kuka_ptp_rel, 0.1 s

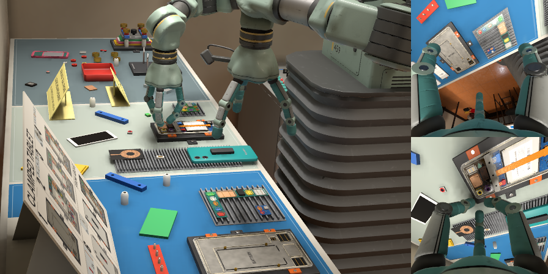R joints 82 37 -90 102 -129 103 86, 495 -171 58, 0 1 -100, -60 80 1, 20, tips 0 -18 146, 16 9 147, -15 9 146. L joints 114 55 -102 120 -110 110 -61, 409 262 221, 0 0 -100, 0 -100 0, 142, tips 0 82 147, 71 -41 147, -71 -41 147. Torso joints 356. Base. Camera 786 1410 696, -23 -89 -39, -97 22 6

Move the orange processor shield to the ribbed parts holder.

R: PTP_REL {A1 -0.41, A2 0.96, A3 0.03, A4 0.29, A5 -0.22, A6 -0.18, A7 0.57}
R: GRIP(20.2)
